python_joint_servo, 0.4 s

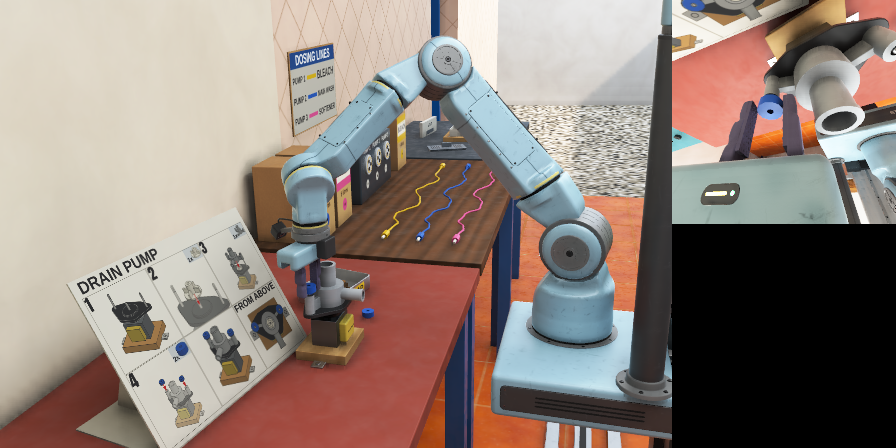R joints 9 35 45 105 -47 61 -132, 509 191 152, 1 1 -100, -24 -97 -1, 31. Torso joints 546. Base. Camera 51 1283 643, 33 -89 -30, -94 -33 -5
arm.servo_j([0.149, 0.607, 0.781, 1.837, -0.818, 1.066, -2.311])
arm.gripper.move(0.031)
torso.move(0.546)
base.move(0.000, 0.000, 0.000)

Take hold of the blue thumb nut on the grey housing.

arm.servo_j([0.035, 0.555, 0.629, 1.849, -0.692, 1.014, -1.685])
arm.gripper.move(0.000)
